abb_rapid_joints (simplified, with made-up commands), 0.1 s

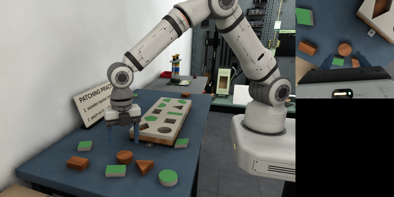R joints -33 36 94 0 51 89, 543 312 72, 0 -1 -100, -82 -57 0, 74. Torso joints 572. Base. Camera 294 863 420, 27 -91 -32, -96 -28 -1
MoveAbsJ [-33.0,35.8,93.6,-0.5,50.6,88.6], v10, fine, tool0;
g_MoveTo 73.8;
Set_torso [571.6];
Set_base [0.0,0.0,0.0];

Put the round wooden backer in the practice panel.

MoveAbsJ [-32.9,36.0,93.8,-0.4,49.9,88.6], v40, fine, tool0;
Set_base [0.2,0.0,0.0];
